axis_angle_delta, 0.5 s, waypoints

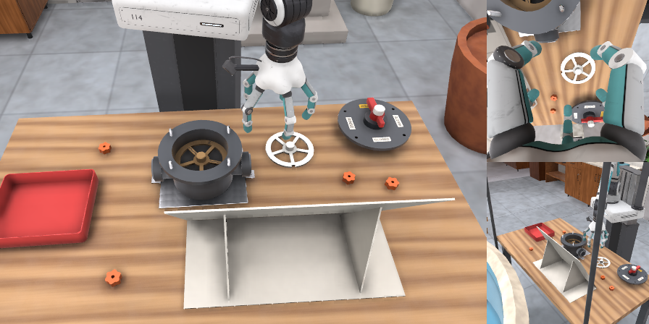R 340 311 155, 0 1 -100, -70 71 0, 118, tips 0 -73 147, 62 -20 146, 37 51 147, -38 53 147, -61 -20 147. Camera 969 345 724, -64 -11 -76, -17 99 1

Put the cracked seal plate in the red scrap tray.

position: 4.8 -8.7 1.2; rotation: -0.02 -0.02 -1.00 5.8; gripper: 7.9; thumb: 0.0 1.9 0.0; index: -2.1 0.6 0.0; middle: -1.3 -1.8 0.0; ring: 1.3 -1.8 0.0; little: 2.1 0.7 0.0
